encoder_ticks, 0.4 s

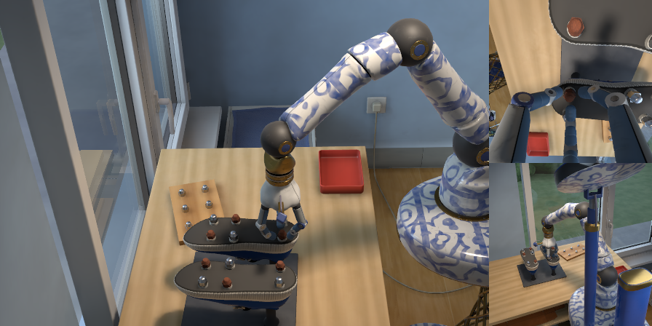R joints -10 28 12 97 -7 56 52, 510 157 180, 0 0 -100, 89 -46 0, 29, tips 0 -23 146, 19 11 146, -19 12 146. Torso joints 589. Base. Camera 473 1354 1278, 7 -80 -60, -100 -5 -6
1937,2364,2190,3149,1968,2686,2643,29,0,-23,146,19,11,146,-19,12,146,589,0,0,2048

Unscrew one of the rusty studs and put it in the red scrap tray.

1849,2361,2076,3149,2031,2680,3225,30,0,-22,146,20,12,146,-19,11,146,589,0,0,2048
